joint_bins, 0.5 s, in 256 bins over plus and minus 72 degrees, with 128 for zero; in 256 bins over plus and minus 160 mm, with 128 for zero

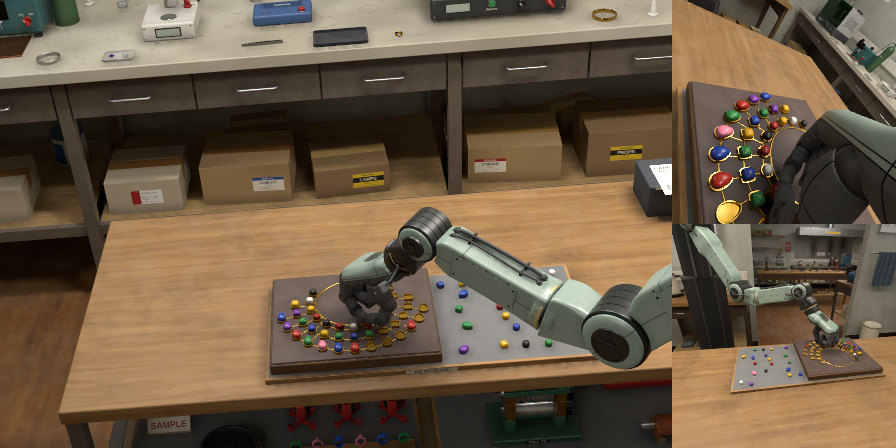R joints -31 33 70 -4 -67 7, 694 374 49, 0 0 -100, 91 41 1, 0, tips 22 47 129, 25 63 131, 8 52 89, -14 49 79. Torso joints 699. Camera -637 890 1216, 78 -28 -56, -38 -92 -7

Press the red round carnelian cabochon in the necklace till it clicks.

128 128 124 128 132 128 0 129 133 124 129 121 124 128 128 123 128 128 124 128
